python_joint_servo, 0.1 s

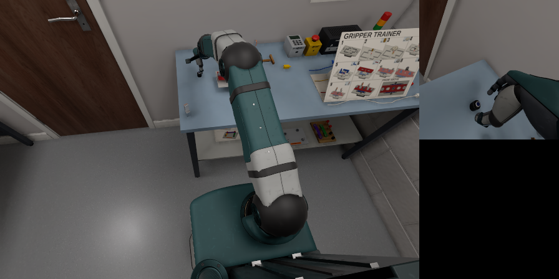R joints -6 61 62 17 -3, 808 89 65, 4 -2 -100, 99 14 4, 32, tips 15 14 124, 15 79 125, 7 44 74. Torso joints 597. Base. Camera 5 163 751, 48 -8 -87, -15 -99 0
arm.servo_j([-0.101, 1.064, 1.088, 0.302, -0.046])
arm.gripper.move(0.032)
arm.move_thumb(0.015, 0.014, 0.124)
arm.move_index(0.015, 0.079, 0.125)
arm.move_middle(0.007, 0.044, 0.074)
torso.move(0.597)
base.move(0.000, 0.000, 0.000)

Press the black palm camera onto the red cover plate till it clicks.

arm.servo_j([-0.102, 1.126, 1.027, 0.300, -0.045])
arm.gripper.move(0.024)
arm.move_thumb(0.015, 0.020, 0.124)
arm.move_index(0.015, 0.074, 0.125)
